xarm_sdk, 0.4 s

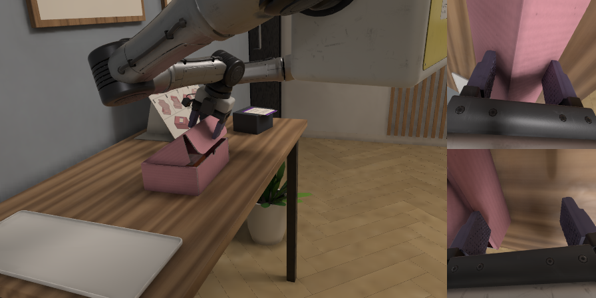R 573 -212 854, -9 24 -97, 36 -90 -25, 94. L 471 -71 921, 38 13 -92, -86 -31 -40, 63. Base. Camera -195 646 1207, 61 -72 -34, -78 -63 -5
right.set_servo_cartesian([572.6, -211.8, 854.2, -165.2, -0.3, 21.9])
right.set_gripper_position(850)
left.set_servo_cartesian([470.8, -71.1, 920.8, -156.4, -0.1, -70.6])
left.set_gripper_position(566)
base.move(0.0, 0.0, 0.0)

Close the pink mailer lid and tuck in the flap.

right.set_servo_cartesian([569.0, -211.3, 845.0, -167.1, 0.1, 21.9])
right.set_gripper_position(849)
left.set_servo_cartesian([476.2, -67.4, 910.6, -154.0, 0.2, -70.5])
left.set_gripper_position(563)
base.move(0.1, 0.0, 0.0)
